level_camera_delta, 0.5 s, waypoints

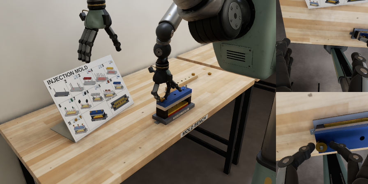R 95 529 992, 1 100 1, 77 -1 63, 30, tips 0 -24 145, 23 103 129, 0 23 147, -23 102 129. L -138 243 813, 0 100 0, 73 0 69, 126, tips 0 76 145, 23 -74 147, 0 -74 147, -23 -74 147. Base. Camera 655, -2 45 89, 100 4 0

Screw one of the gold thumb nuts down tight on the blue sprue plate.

R499500497499373499499t500500500i500499500m500500500r500500500 L500500500500500500500 B500500500
